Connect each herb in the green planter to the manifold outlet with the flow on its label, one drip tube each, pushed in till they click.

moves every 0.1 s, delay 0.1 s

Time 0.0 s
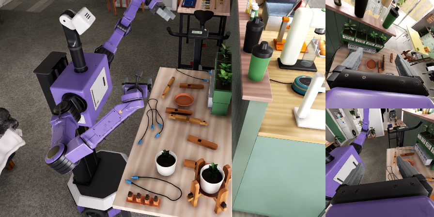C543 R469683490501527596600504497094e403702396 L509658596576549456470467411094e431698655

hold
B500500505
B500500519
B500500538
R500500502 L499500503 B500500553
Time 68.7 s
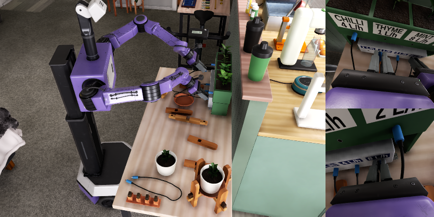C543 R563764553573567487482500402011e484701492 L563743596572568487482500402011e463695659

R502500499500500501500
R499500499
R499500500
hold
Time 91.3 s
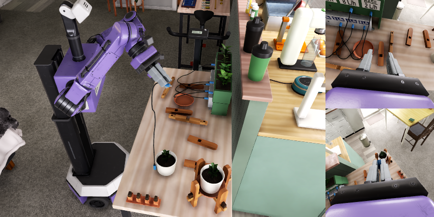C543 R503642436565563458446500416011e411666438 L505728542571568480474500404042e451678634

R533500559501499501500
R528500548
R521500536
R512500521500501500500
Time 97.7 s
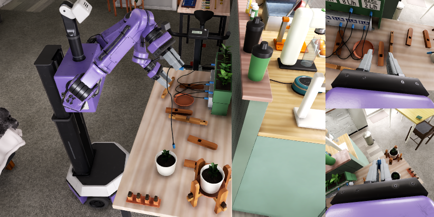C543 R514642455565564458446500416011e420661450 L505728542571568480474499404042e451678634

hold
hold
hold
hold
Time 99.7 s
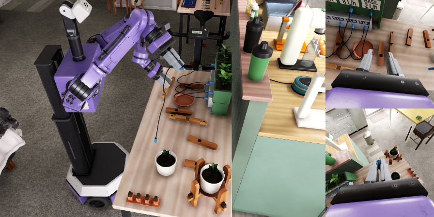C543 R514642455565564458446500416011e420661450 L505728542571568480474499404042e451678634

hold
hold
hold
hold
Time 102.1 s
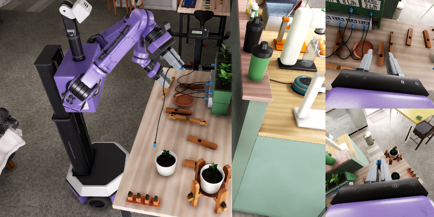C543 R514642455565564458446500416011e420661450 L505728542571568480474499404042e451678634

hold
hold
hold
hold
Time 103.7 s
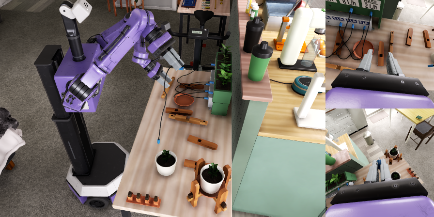C543 R514642455565564458446500416011e420661450 L505728542571568480474499404042e451678634

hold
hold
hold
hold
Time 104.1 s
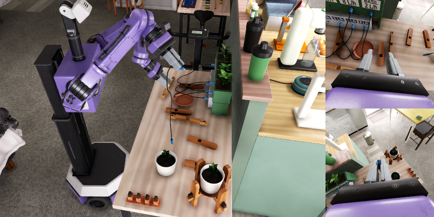C543 R514642455565564458446500416011e420661450 L505728542571568480474499404042e451678634

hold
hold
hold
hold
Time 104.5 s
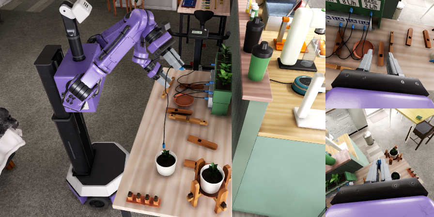C543 R514642455565564458446500416011e420661450 L505728542571568480474499404042e451678634

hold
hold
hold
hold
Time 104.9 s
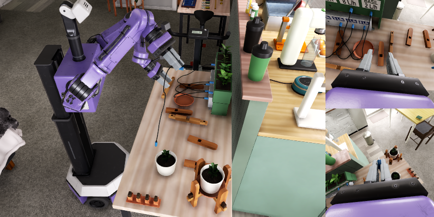C543 R514642455565564458446500416011e420661450 L505728542571568480474499404042e451678634

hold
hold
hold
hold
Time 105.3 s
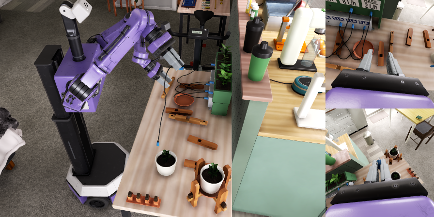C543 R514642455565564458446500416011e420661450 L505728542571568480474499404042e451678634

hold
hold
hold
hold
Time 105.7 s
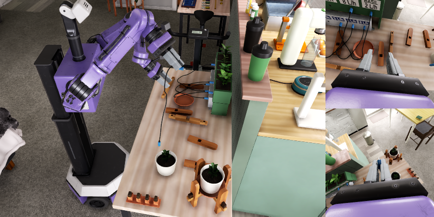C543 R514642455565564458446500416011e420661450 L505728542571568480474499404042e451678634

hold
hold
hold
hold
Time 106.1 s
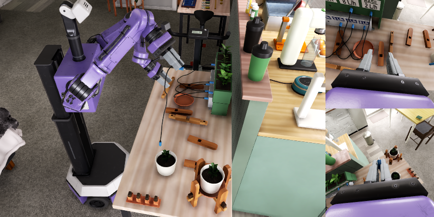C543 R514642455565564458446500416011e420661450 L505728542571568480474499404042e451678634

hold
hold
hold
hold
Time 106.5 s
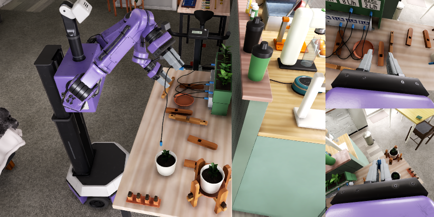C543 R514642455565564458446500416011e420661450 L505728542571568480474499404042e451678634

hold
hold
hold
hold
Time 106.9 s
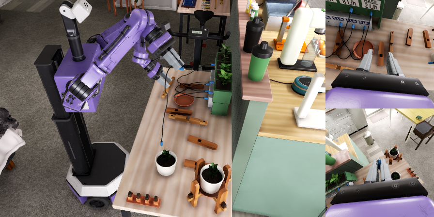C543 R514642455565564458446500416011e420661450 L505728542571568480474499404042e451678634

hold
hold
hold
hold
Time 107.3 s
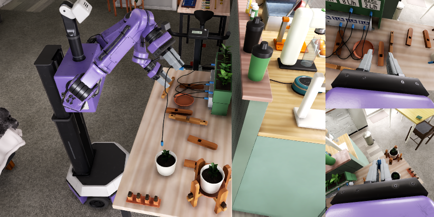C543 R514642455565564458446500416011e420661450 L505728542571568480474499404042e451678634

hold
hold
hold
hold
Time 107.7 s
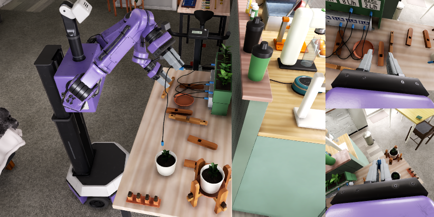C543 R514642455565564458446500416011e420661450 L505728542571568480474499404042e451678634

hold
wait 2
R505501503500501500500
R511502505500502500500
R515504507500503500500
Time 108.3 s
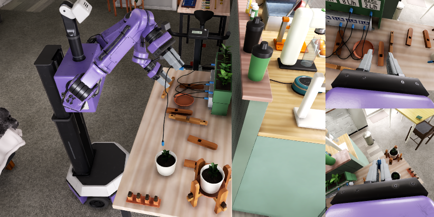C543 R514642455564564458446500416011e421660451 L505728542571568480474500404042e451678634

R517504508500503500500
R517505509500503500500
R517504508500503500500
R517505508500503500500
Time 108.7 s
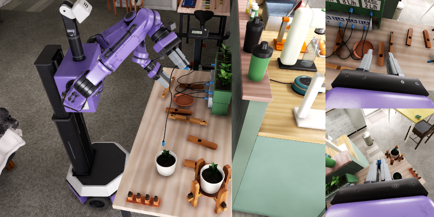C543 R520644458563564456443500418011e425660455 L505728542571568480474499404042e451678634

R517504508500504500500
R518505509
R517505510500504500500
R512506514
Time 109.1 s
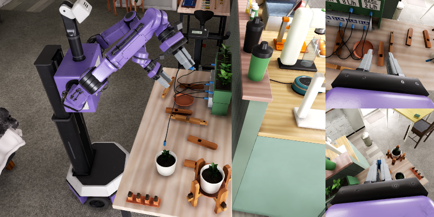C543 R526645461561564454440500420011e430660461 L505728542571568480474499404042e451678634

R505507518500504499500
R492507523
R480507525
R471506526
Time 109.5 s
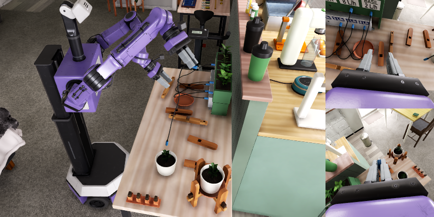C543 R527648467560564451437500423011e430659462 L506729542570568480474499404042e451678634

R467507525
R466509526
R466514526
R466525524
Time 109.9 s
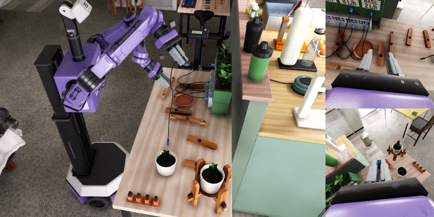C543 R516650475560563451437501423011e424657458 L505728542571568480474499404042e451678634

R466538521 L500500499
R467551517 L499501492500503500500
R469560513e494519471 L498503483500507500500
R470565511501501502500 L496505469500512500500
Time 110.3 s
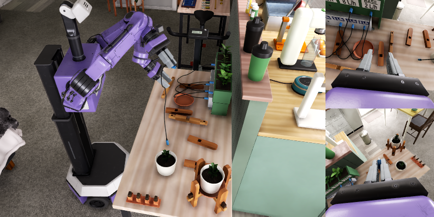C543 R505662482560563451437500423011e420661450 L505729541570568479472499404042e452678633

R470566510 L495506458500517500500
R469566507502503503500 L493508449500520500500
R466566504503505503500 L492509444500522500500
R464565500505507504500 L491509442500524500500
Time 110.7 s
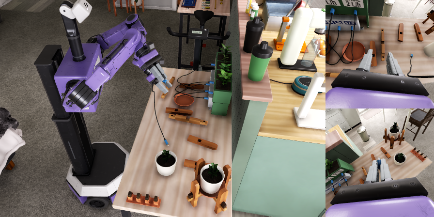C543 R495684485558565451435500424011e419667442 L504731527565568467455500411042e456682626

R462565496506510506500 L491509441499524500500
R460564491508513507500 L491511442499524500500
R459562488509516508500 L491514442499524499500
R459560486510517509500 L491518442499524499500
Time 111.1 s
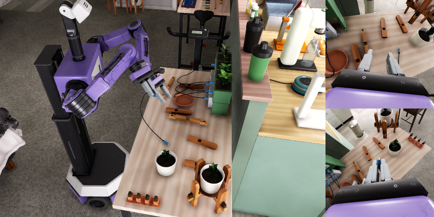C543 R483705483549571449427501432011e418675436 L501734508554569451433500425042e459688616

R460555486510517509500 L490523443500524499500
R467545488509514508500 L491530447500522500500
R475533491506511506500 L492535453499520500500
R485520495 L493533464499515500500
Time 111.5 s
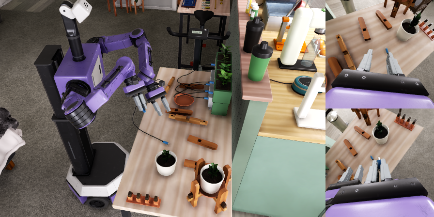C543 R472720479535579450417501444011e416681431 L499741492542569441418500443042e461695607

R492510498502503502500 L495526476499510500500
L497516487499506500500
L499509494
hold
